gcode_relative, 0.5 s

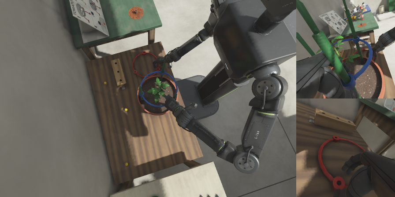R 328 -251 40, 16 20 -97, 78 -63 0, 42, tips 12 12 105, 20 66 105, 5 67 105, -8 34 55, -18 33 50. L 365 92 328, -26 -23 -94, -53 85 -7, 42, tips 12 -13 105, 20 -66 106, 5 -68 105, -8 -34 50, -18 -33 45. Base. Camera 561 260 1267, -6 -23 -97, -96 29 -1

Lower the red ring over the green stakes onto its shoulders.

T1 G91 G1 X1.0 Y1.6 Z-19.6 A0.5 B-0.1 C0.0 S34.1
T1 M100 (thumb) -0.2 5.2 0.0
T1 M100 (index) 0.0 -5.1 0.0
T1 M100 (middle) 0.0 -5.0 0.0
T2 G91 G1 X0.0 Y0.0 Z0.0 A0.0 B0.0 C0.0 S44.0
T2 M100 (ring) 0.1 0.1 1.0
T2 M100 (little) -0.1 0.4 1.4
